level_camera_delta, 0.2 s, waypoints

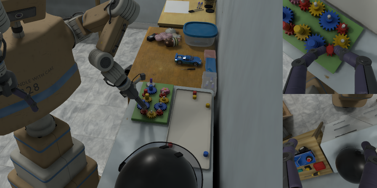R -327 500 545, 0 100 0, 56 0 83, 126, tips 0 -74 146, 0 74 147. L 5 792 980, 48 85 23, 43 -1 -90, 13, tips 0 15 146, 0 -14 146. Base. Camera 856, 0 60 80, 100 0 0

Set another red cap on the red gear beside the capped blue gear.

R500500500500500500500 L500505500500500500488t500491496i500515494 B500500500
